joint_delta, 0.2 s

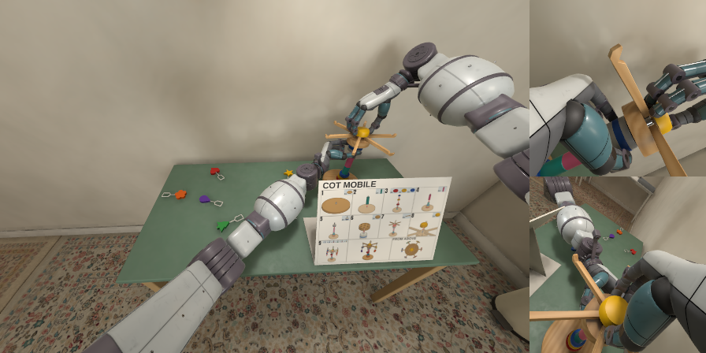R joints 109 45 -60 53 108 -97 -79, 850 -416 298, -1 0 -100, 1 100 0, 45, tips 21 24 153, 33 91 155, 9 89 154. L joints 71 -8 -48 61 124 -6 -4, 846 -405 215, 1 -99 14, -100 -1 0, 30, tips 21 -24 153, 22 -93 155, 9 -56 78. Torso joints 408. Base. Head -2 43. Camera 231 -1 644, 73 -3 -69, -4 -100 0

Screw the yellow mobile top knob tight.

R457580516651453673783485t501505500i500497499m500500501 L500500502500500497499485t500492499i501511498m500500500 B500500500
